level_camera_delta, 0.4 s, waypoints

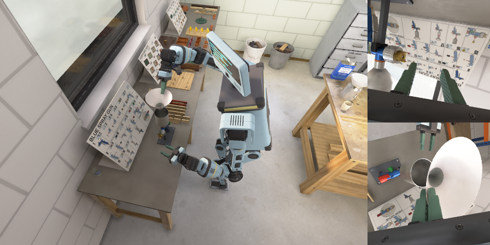R -119 834 864, -18 81 -55, -23 -58 -78, 2. L -115 1125 639, -82 21 54, -55 0 -84, 44. Base. Camera 2079, 0 79 61, 100 -1 0

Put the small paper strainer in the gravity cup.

R505535500500500500502 L500499500 B500500500
